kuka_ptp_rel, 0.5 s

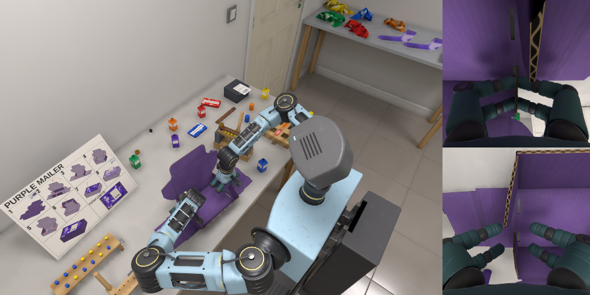R joints 92 32 -116 108 79 -65 -4, 420 -101 41, 6 -1 -100, 12 99 -1, 35, tips 19 -26 110, 19 26 111, -19 26 111, -19 -26 111. L joints 75 39 -104 110 44 -65 -13, 488 105 31, 43 -6 -90, 13 99 0, 0, tips 19 6 107, 19 -6 107, -19 -7 108, -19 6 107. Torso joints 708. Base. Camera 2 480 1117, 40 -53 -75, -78 -63 2

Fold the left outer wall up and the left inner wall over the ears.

R: PTP_REL {A1 -1.90, A2 -1.18, A3 -0.47, A4 -1.77, A5 -1.42, A6 1.10, A7 0.28}
R: GRIP(22.5)
R: SET_thumb({thumb_x 0.0, thumb_y 6.1, thumb_z -1.4})
R: SET_index({index_x 0.0, index_y -5.0, index_z -2.3})
R: SET_middle({middle_x 0.0, middle_y -4.8, middle_z -2.2})
R: SET_ring({ring_x 0.0, ring_y 4.8, ring_z -2.2})
